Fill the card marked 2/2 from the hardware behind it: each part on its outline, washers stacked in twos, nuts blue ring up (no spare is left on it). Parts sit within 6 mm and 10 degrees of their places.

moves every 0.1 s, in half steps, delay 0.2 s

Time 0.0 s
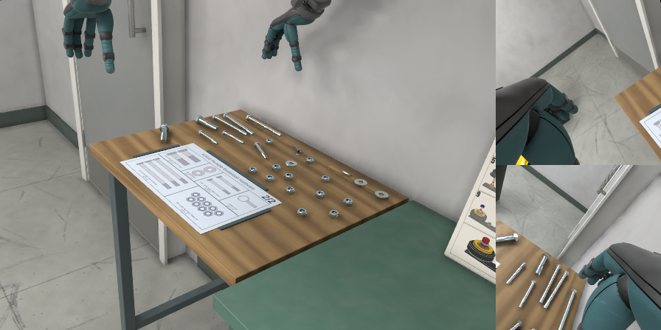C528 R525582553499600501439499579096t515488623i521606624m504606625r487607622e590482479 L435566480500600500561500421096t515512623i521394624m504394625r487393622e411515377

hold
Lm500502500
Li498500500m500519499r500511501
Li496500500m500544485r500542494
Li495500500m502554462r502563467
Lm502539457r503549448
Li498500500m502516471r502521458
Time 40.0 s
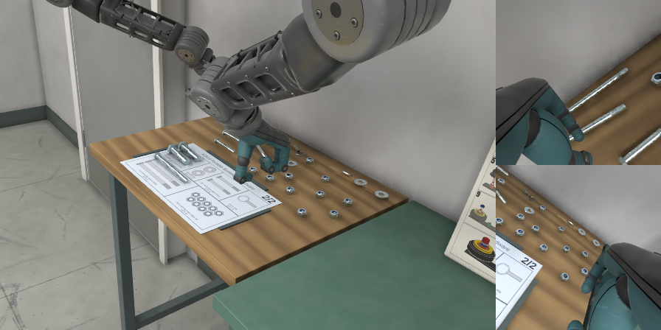C528 R512611453500600500578500562022t516521606i517573608m506543574r490540566e529516367 L494630583499600500418499442006t515468624i515438626m506457574r490460566e389547577

hold
L500500500
hold
L502502500
L510506504
L522514510500502500500
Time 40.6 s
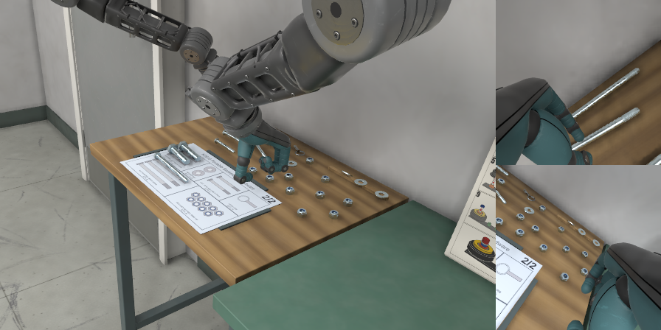C528 R512611453500600500578500562022t516521606i517573608m506543574r490540566e529516367 L495631586500600500418500443006t515468624i515438626m506457574r490460566e390547577

L528526511
L526534512500502500500
L514534506
L504526502
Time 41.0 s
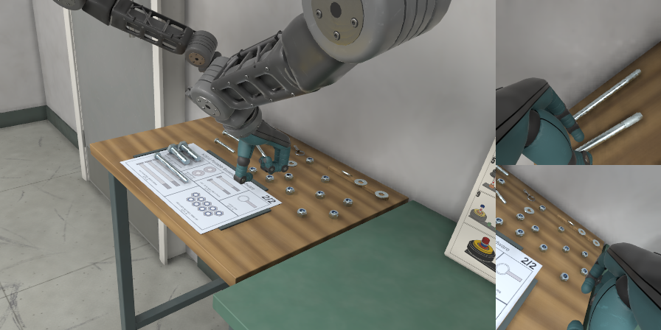C528 R512611453500600500578500562022t516521606i517573608m506543574r490540566e529516367 L500635588500600500417500444006t515468624i515438626m506457574r490460566e397550575

L500514502
hold
Li500499500
hold
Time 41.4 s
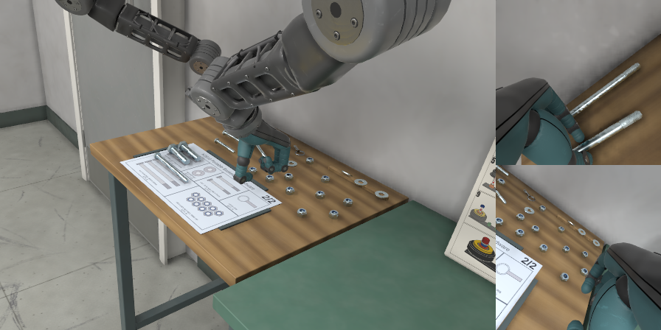C528 R512611453500600500578500562022t516521606i517573608m506543574r490540566e529516367 L501639589500600500417500444006t515469625i516439625m506457574r490460566e398551574

Lt500494500i500504500
hold
Lt501493499i501505500
Lt501492499i501505500
Lt501493499i501505500
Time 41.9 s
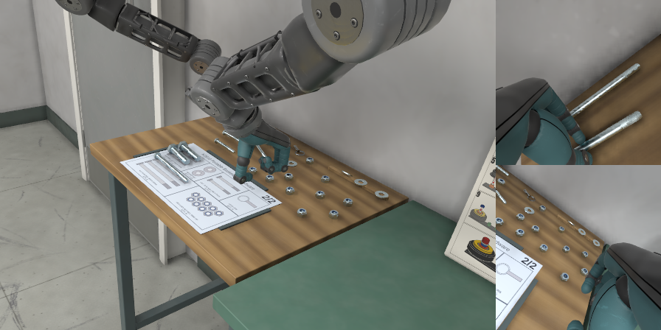C528 R512611453500600500578500562022t516521606i517573608m506543574r490540566e529516367 L501639589500600499417500444001t515466625i516443626m506457574r490460566e398551574

Lt500495499i500503499
Lt501491497i501506497m500500498r500500498
Lt501487495i501510495m500500497r500500497
L498502500i502510496m500500497r500500497
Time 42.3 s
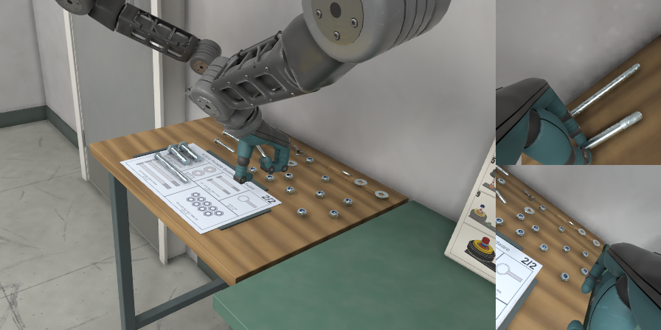C528 R512611453500600500578500562022t516521606i517573608m506543574r490540566e529516367 L501639589500600500417500444000t515465625i516444626m506457574r490460565e398551574

L498490500t501487496m500500497r500500497
L498474498m500500497r500500497e492486514
L492454486i501511496m500500497r500500497
L483444470
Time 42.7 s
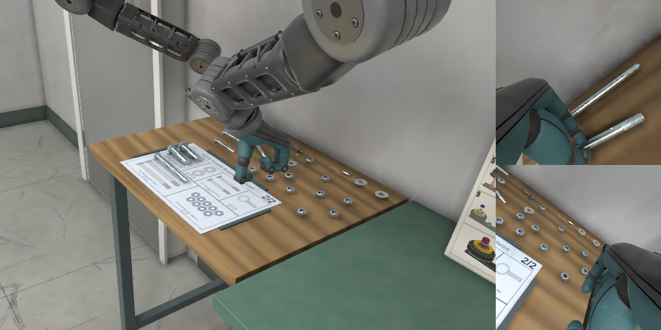C528 R512611453500600500578500562022t516521606i517573608m506543574r490540566e529516367 L501637588500600500417500444000t514463624i517444625m506456569r490460561e397550576

L465462439500498502500m500500497r500499497
L452484417
L448498407500498500500m500500497r500499498
L448500407500498500500e458508475
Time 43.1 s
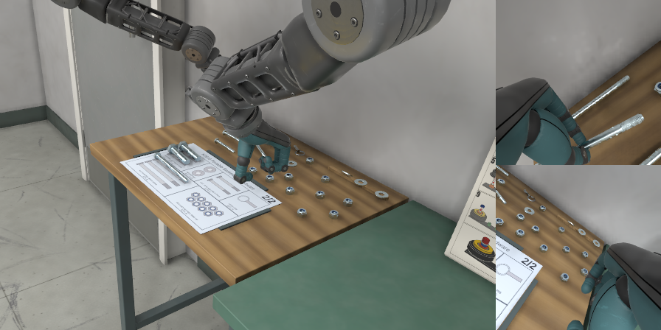C528 R512611453500600500578500562022t516521606i517573608m506543574r490540566e529516367 L492629574500600500418500443000t514463624i516444625m506456566r490459557e389548575

L448500407500498500500t503489496m500499497r500499499e462508475
L446500409500498500500e463508471
L446502409500498500500e463508467
L446502407500498500500e467510465
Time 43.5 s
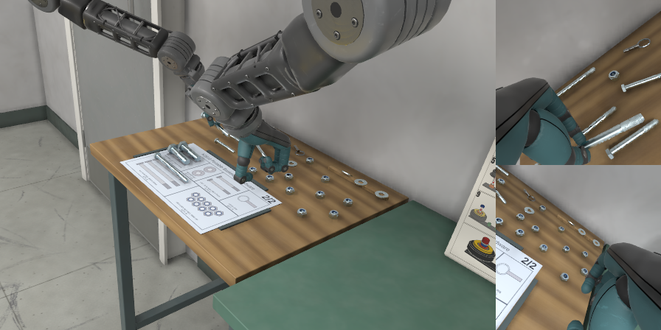C528 R512611453500600500578500562022t516521606i517573608m506543574r490540566e529516367 L481629554500600500419500442000t515464624i516444625m506455563r490458556e379550569

L448500407e469510463
L448500407500498502500e471510461
L446502407500496502500e471510457
L446502407e471510455
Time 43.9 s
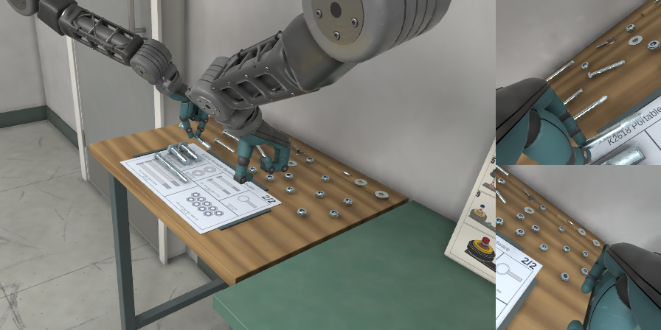C528 R512611453500600500578500562022t516521606i517573608m506543574r490540566e529516367 L471629536500600500420500441000t515464624i516444625m506455563r490458556e372552561

L448502409498498500500e473508454
L454504417e477508456
L467516441500498500500e487508466
L479526466
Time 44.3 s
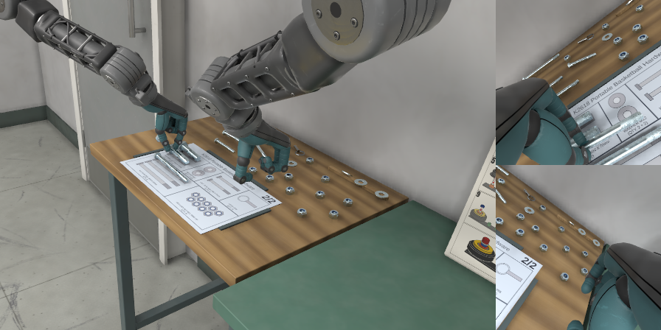C528 R512611453500600500578500562022t516521606i517573608m506543574r490540566e529516367 L459630515500600499421500439000t515464624i516445625m506455563r490458556e367554551

L492520488
hold
L500500500
hold
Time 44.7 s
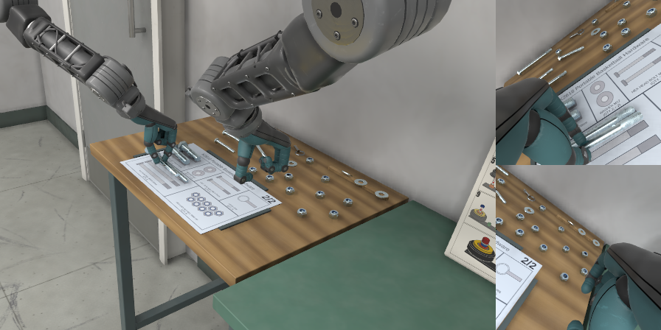C528 R512611453500600500578500562022t516521606i517573608m506543574r490540566e529516367 L457633512500600500421500438000t515464624i516445625m506455563r490458556e366555548

L500502500
L500512502500498500500
L502522502
L502524500500498500500
L500520500500498500500
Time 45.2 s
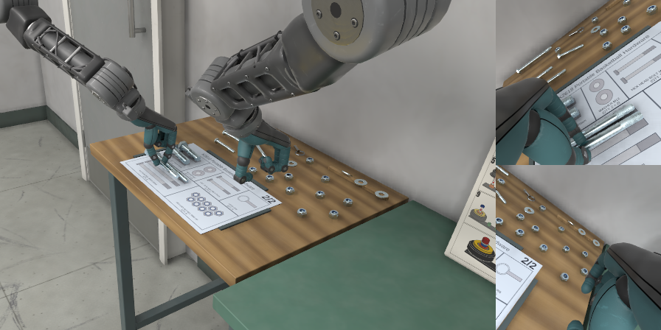C528 R512611453500600500578500562022t516521606i517573608m506543574r490540566e529516367 L457636512500600500422500438000t515464624i516445625m506455563r490458556e367556547

L498512500
hold
hold
hold
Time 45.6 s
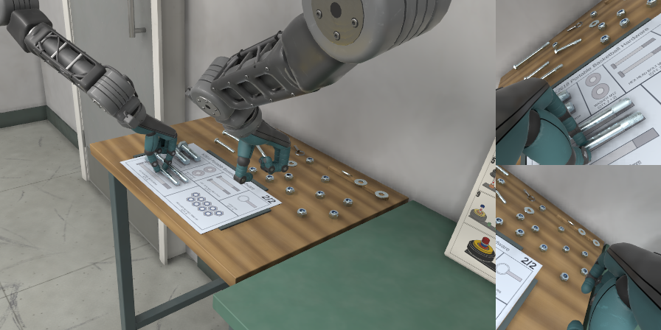C528 R512611453500600500578500562022t516521606i517573608m506543574r490540566e529516367 L457639512500600500422500437000t515464624i516445625m506455563r490458556e367556546

Lt501494498i501506498
L500498500t499500500i500501500
L500496498t500502500i500498500
L498494498t500504500i499496500
L498480498
L502466504t500502500m500500501r500500501
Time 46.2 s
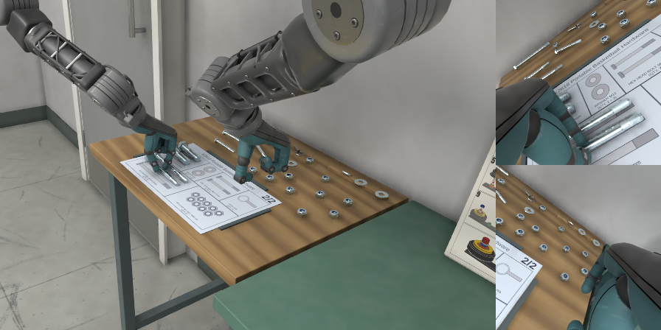C528 R512611453500600500578500562022t516521606i517573608m506543574r490540566e529516367 L457638512500600500422500437003t515466624i516442625m506455563r490458556e367556546

L521462528i500498500m500501505r500501505
L539464551m500501504r500501505e515494534
L555476571m500501507r500501506e527498540
L562492581502500498500m500500504r500501505e533500537
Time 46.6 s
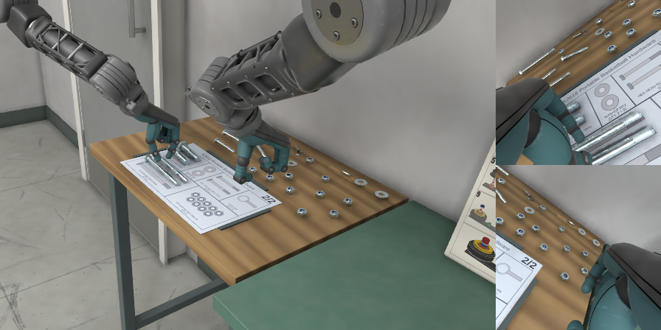C528 R512611453500600500578500562022t516521606i517573608m506543574r490540566e529516367 L462630519500600499422500437006t515468624i516439625m506456567r490459561e368555550

L564500583m500499504
L566500583m500500502
L566498583500502500500m500500502r500500501
L564498583m500500502
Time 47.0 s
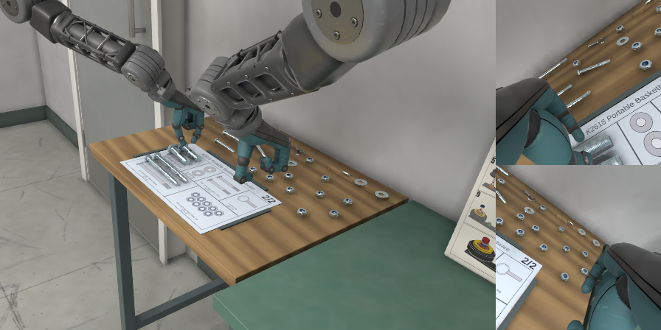C528 R512611453500600500578500562022t516521606i517573608m506543574r490540566e529516367 L475629535501600500422501437006t515468624i516439625m506456572r490460565e375555557

L564500585m500500502e545498533
L564500583e547498533
L564498583e547498529
L564498583502500498500e548496525
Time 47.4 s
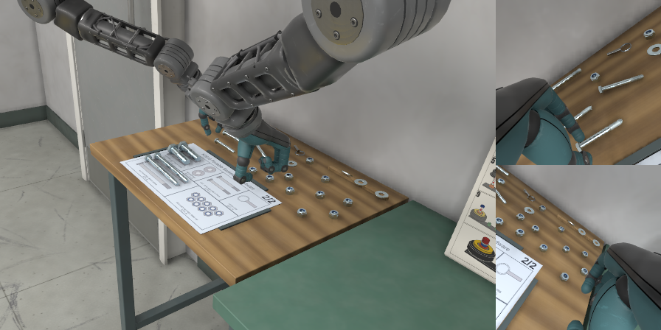C528 R512611453500600500578500562022t516521606i517573608m506543574r490540566e529516367 L489629553501600500422501438006t515468624i516439625m506456574r490460566e385555564

L566500583
L564500583
L562500581
L557500575
